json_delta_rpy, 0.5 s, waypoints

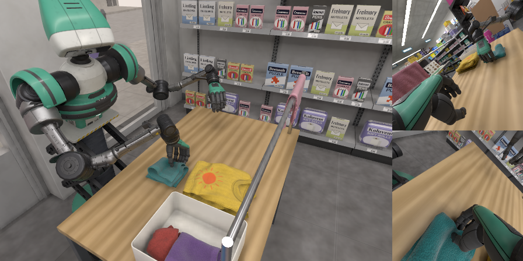R 498 -12 22, 2 -30 -96, -2 95 -30, 10, tips 16 36 123, 20 61 125, 4 62 124, -12 58 122, -28 59 109. L 527 335 118, 24 -34 -91, -52 74 -42, 33, tips 15 -23 125, 21 -71 125, 4 -71 125, -13 -72 122, -28 -73 110. Base. Camera 931 -619 666, -39 74 -55, 89 46 -2

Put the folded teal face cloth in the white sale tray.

{"right": {"position": {"x": -0.2, "y": -4.8, "z": 22.6}, "grip": 0.00, "thumb": {"thumb_x": 0.1, "thumb_y": 5.5, "thumb_z": -1.9}, "index": {"index_x": -0.3, "index_y": -3.5, "index_z": -1.0}, "middle": {"middle_x": 0.1, "middle_y": -1.6, "middle_z": -0.7}, "ring": {"ring_x": 0.0, "ring_y": -0.5, "ring_z": -0.1}, "little": {"little_x": -0.1, "little_y": -0.1, "little_z": 0.0}}, "left": {"position": {"x": 0.2, "y": 0.0, "z": -0.1}, "thumb": {"thumb_x": 0.1, "thumb_y": 0.2, "thumb_z": 0.0}, "index": {"index_x": 0.0, "index_y": -0.7, "index_z": 0.1}, "middle": {"middle_x": 0.0, "middle_y": -0.2, "middle_z": 0.0}, "ring": {"ring_x": 0.0, "ring_y": -0.2, "ring_z": 0.0}, "little": {"little_x": 0.0, "little_y": -0.2, "little_z": 0.0}}, "base": {"forward": -0.1, "left": 0.0, "turn_left": 0.0}}
